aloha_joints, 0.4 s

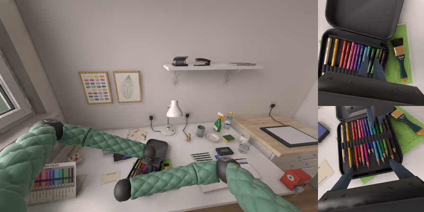R joints 61 6 -103 110 27 -102 116, 541 197 51, 55 -9 -83, -17 -99 0, 104. L joints 80 42 -112 116 53 -63 77, 670 131 58, 26 -5 -96, -16 -99 1, 16. Torso joints 739. Base. Camera 152 16 791, 89 13 -43, 14 -99 0
[1.404, 0.736, -1.961, 2.016, 0.933, -1.101, 1.337, 0.14, 1.073, 0.112, -1.798, 1.918, 0.468, -1.772, 2.021, 0.94, 0.739, 0.000, 0.000, 0.000]

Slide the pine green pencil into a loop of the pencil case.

[1.435, 0.762, -1.944, 2.050, 0.973, -1.133, 1.319, 0.24, 1.067, 0.118, -1.803, 1.910, 0.466, -1.751, 2.017, 0.94, 0.739, 0.000, 0.000, 0.000]
